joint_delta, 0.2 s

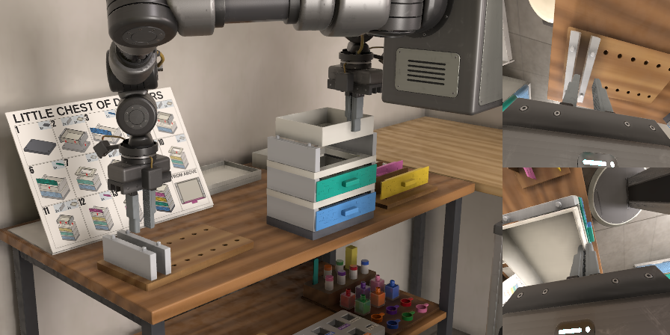R joints 105 -8 -104 128 -68 2 138, 308 3 1006, 0 0 -100, -100 7 0, 2. L joints 94 58 -124 100 -59 -3 -49, 458 454 875, 0 0 -100, 0 -100 0, 24. Torso joints 800. Camera -586 1286 1361, 65 -71 -28, -74 -68 0

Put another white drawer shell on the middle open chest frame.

R472493476489501468491498
